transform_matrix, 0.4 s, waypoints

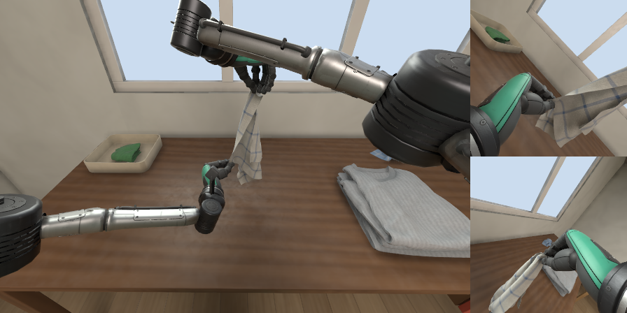R 619 -53 1223, 35 -27 -89, 50 -75 43, 0, tips 16 40 126, 21 51 126, 3 46 125, -13 47 122, -28 49 109. L 618 19 974, 76 -63 -16, -64 -77 -1, 0, tips 14 -40 126, 22 -51 126, 4 -51 125, -13 -47 122, -28 -49 109. Base. Head 0 32. Camera 122 0 1368, 81 0 -59, 0 -100 0
right matrix: 0.787 0.504 0.355 0.619 0.603 -0.750 -0.271 -0.053 0.130 0.427 -0.895 1.223; gripper: 0.000; thumb: 0.016 0.040 0.126; index: 0.021 0.051 0.126; middle: 0.003 0.046 0.125; ring: -0.013 0.047 0.122; little: -0.028 0.049 0.109
left matrix: 0.121 -0.640 0.759 0.618 -0.110 -0.768 -0.630 0.019 0.987 -0.008 -0.164 0.974; gripper: 0.000; thumb: 0.014 -0.040 0.126; index: 0.022 -0.051 0.126; middle: 0.004 -0.051 0.125; ring: -0.013 -0.047 0.122; little: -0.028 -0.049 0.109
base: 0.000 0.000 0.000
head: 0.000 0.559

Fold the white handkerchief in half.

right matrix: 0.620 0.669 0.410 0.618 0.774 -0.607 -0.180 -0.063 0.129 0.429 -0.894 1.211; thumb: 0.016 0.058 0.119; index: 0.020 0.041 0.122; middle: 0.004 0.042 0.123; ring: -0.013 0.048 0.122; little: -0.028 0.050 0.109
left matrix: 0.096 -0.776 0.624 0.615 -0.136 -0.631 -0.764 0.046 0.986 -0.011 -0.166 0.982; thumb: 0.017 -0.059 0.119; index: 0.020 -0.040 0.122; middle: 0.004 -0.047 0.124; ring: -0.013 -0.046 0.122; little: -0.028 -0.050 0.109
